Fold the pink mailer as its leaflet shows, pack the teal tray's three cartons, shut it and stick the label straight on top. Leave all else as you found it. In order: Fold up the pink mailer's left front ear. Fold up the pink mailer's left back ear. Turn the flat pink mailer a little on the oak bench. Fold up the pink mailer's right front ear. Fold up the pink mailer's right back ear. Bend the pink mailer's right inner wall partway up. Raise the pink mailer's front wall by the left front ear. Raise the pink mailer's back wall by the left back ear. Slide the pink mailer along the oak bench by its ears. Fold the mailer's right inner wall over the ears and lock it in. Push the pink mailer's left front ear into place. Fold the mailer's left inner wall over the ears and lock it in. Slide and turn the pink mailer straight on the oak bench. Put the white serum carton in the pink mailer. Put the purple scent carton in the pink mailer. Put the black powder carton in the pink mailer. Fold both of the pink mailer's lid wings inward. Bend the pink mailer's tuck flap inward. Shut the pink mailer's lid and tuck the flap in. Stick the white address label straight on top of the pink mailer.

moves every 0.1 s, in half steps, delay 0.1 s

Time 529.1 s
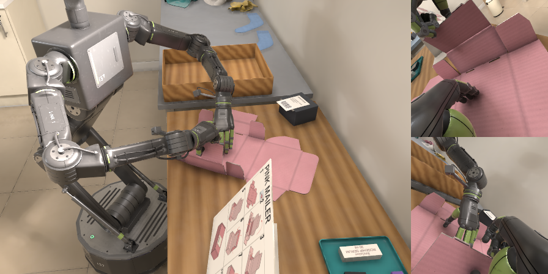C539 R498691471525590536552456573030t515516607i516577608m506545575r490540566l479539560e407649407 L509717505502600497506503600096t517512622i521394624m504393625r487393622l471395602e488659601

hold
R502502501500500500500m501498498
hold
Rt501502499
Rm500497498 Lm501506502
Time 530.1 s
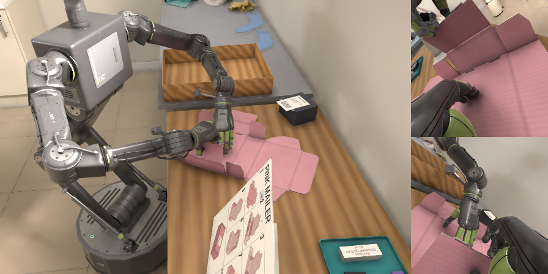C539 R498690471525590535552457574029t516516607i516577608m506544575r490540566l479539560e407649407 L509717505501600497506503600096t516512622i521394624m504393625r487393622l471395602e488659601

hold
Rm500497498
Lt500496501
hold
hold
Rt501503499
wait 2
Rt501503498
hold
R501504503 Lm501508502
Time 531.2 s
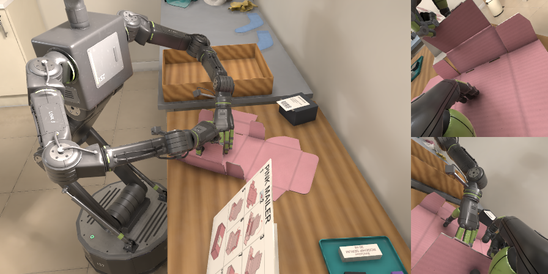C539 R497690471525590535551457574029t516516607i516577608m506543574r490540566l479539560e407649407 L509717505501600497506503600096t516512622i521394624m504393625r487393622l471395602e488659601

R501486503
R502464501
R503444499500500500500m500500499
R501436498495500504500t500499500m500502501e508450491
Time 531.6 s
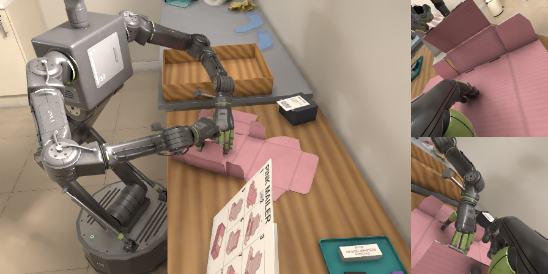C539 R498685471525590535552457574024t517520606i516577608m506541572r490540566l479539560e407647406 L509717505501600497506503600096t516512622i521394624m504393625r487393622l471395602e488659601

R501450498486502510500t499498500m500502502e518438495 Lt499496501m501508503
R501472498479504515500t499497501
R500490500475504517500
R501498498474504519500
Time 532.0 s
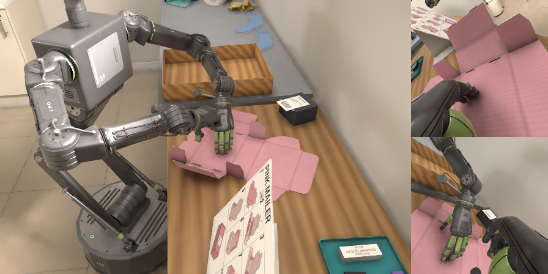C539 R498677471518595524556470577027t516518606i516577608m506543574r490540566l479539560e411636405 L509717505501600497506503600096t516512622i521394624m504393625r487393622l471395602e488660601

R501500498483504513500 L495508511
R501500498492502505500 L497482512508504503500m501508502
L500450514505506503500t499499500m501510502
L503420518500506500500t500502501m500501500
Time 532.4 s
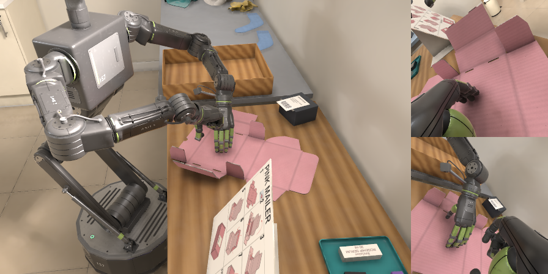C539 R498677470510599514560483578028t516517607i516577608m506543574r490540566l479539560e415629407 L509714506500600499507501600096t515508623i521394624m505399627r487393622l471395602e489659601

L496412536497510501500t500503500m499495498
L491416551494516501500t500503500m499493498
R499498502 L485426566492518502500e484464559
L476438575489518503500e473466568
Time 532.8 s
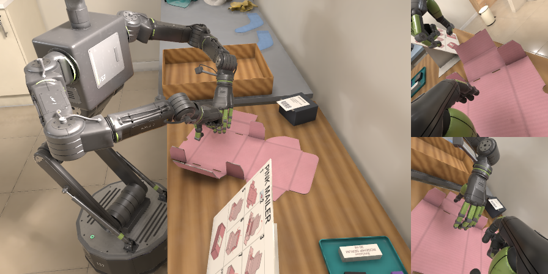C539 R497677470511598514559483579028t516517607i516577608m506543574r490540566l479539560e415629407 L508696515500600496516504599096t515512623i521394624m504395626r487393622l471395602e489651609

L464456579489518503500
L451476578491516504500
L451488566493514503500
L461492551496510502500
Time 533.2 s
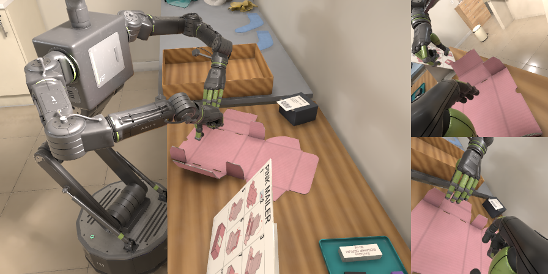C539 R498677470511598514559483579028t516517607i516577608m506543574r490540566l479539560e415629407 L500688532497599488529512595096t515512623i521394624m504394625r487393622l472395602e480645625

L476496527496506502500
L490498508
hold
hold
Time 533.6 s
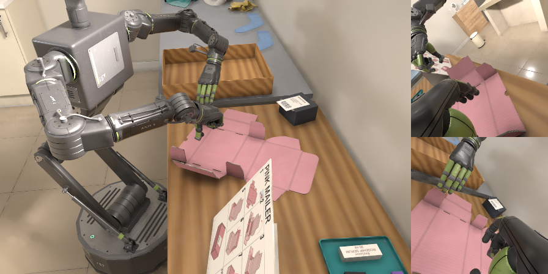C539 R498677470511598514559483579028t516517607i516577608m506543574r490540566l479539560e415629407 L496687537496599486532514594096t515512623i521394624m504394625r487393622l471395602e475643632

hold
hold
R496496500
R494496498 L497500498
hold
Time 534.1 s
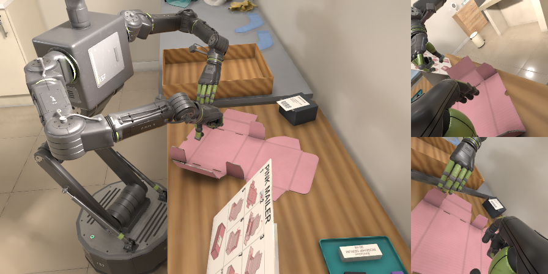C539 R498677470511598514559483579028t516517607i516577608m506543574r490540566l479539560e415629407 L496687537496599486532514594096t515512623i521394624m504394625r487393622l471395602e475643632

R496498500
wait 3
Li499500500m500508500r500502500
Li497500500m500535493r500525500l501510505
Li495500500m501556471r501555484l504540505
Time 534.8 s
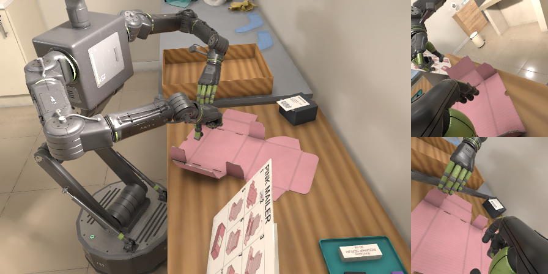C539 R497677470511598514559483579028t516517607i516577608m506543574r490540566l479539560e414629407 L496688537496599486532514594096t515512623i521394624m504400625r487396622l472396602e475643632

Li495500500m502549456r502558458l507562484
Lm501525463r503537451l506551456
Lr501512466l503523457
Lm501502493r501502487l501502475
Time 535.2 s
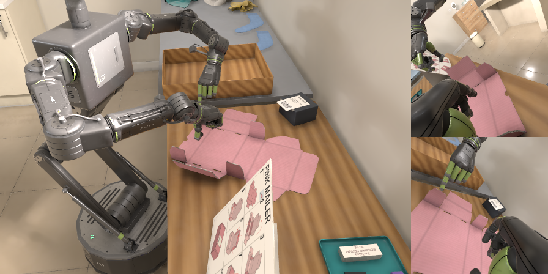C539 R497677470511598514559483579028t516517607i516577608m506543574r490540566l479539560e414629407 L496688537496599486532514594072t515512623i515394624m506456581r490460577l478462575e475643632

Lm500500495l500499492
Ri500501500 Lm500500496r500500498l500499497
Rt501498505i500504506m500500505r500500502 Lr500499496l500500498
Rt502490513i501513515m499506524r500499515l501498506 Lm500500499
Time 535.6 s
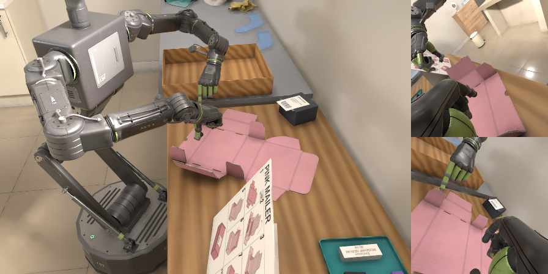C539 R497677470511598514559483579028t516517607i516578608m506543574r490540566l479539560e414629407 L496688537496599486532514594072t515512623i515395624m506457575r490461569l479461561e475643632

Rt499481516i502522515m498530544r498510540l500501528 Lr500500498
Rt499476511i504519509m495553542r496545552l497527546 Lr500500499
Rt501482504i504510503m498550524r497559538l493557537
Rt499492500i503504501m502534506r499552514l494558514
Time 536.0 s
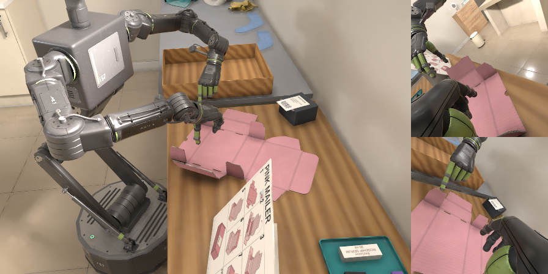C539 R497677470511598514559483579083t516494624i519602625m502582624r487565618l478552601e414629407 L496688537496599486532514594072t515512623i515395624m506457575r490460566l479461560e475643632

Rt498497499i502503499m502516500r501527500l496535497
Rr501512498l499516494
R498500506499502502500 L497502501t500493502i500506502
R505504529495506504500 L491522504498500496500t500488502i500512502
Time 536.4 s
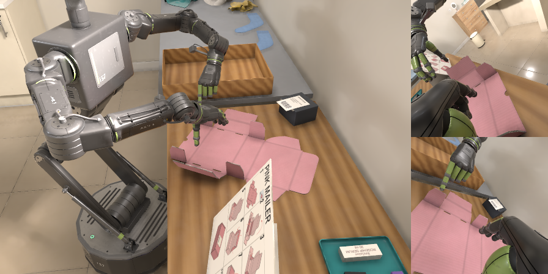C539 R497677470510599514560483578096t515488623i521602625m504606625r487606622l472601604e414629407 L496688537496599486532514594071t515512623i515395624m506457575r490460566l479461560e475643632

R510512556490510508500 L486540508494500494500t500489501i500512501
R515524578485516512500 L486546510493500493500t500490498i500511496
R516538583484516514500e576466560 L489540507493500493500t500491494i500509490
R512558564487512509500e563490554 L492522505t500490488i501512483
